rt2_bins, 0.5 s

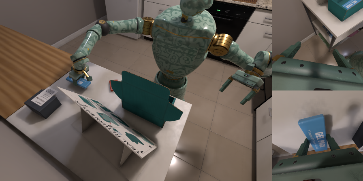R 656 -445 850, 1 -39 -92, 100 3 0, 57. L 410 372 940, 64 -26 -72, -65 -69 -32, 110. Base. Camera 1014 156 1469, -57 -31 -76, -49 87 1

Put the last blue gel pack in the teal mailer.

0 64 195 149 129 128 127 145 128 128 128 128 128 128 0 128 128 128
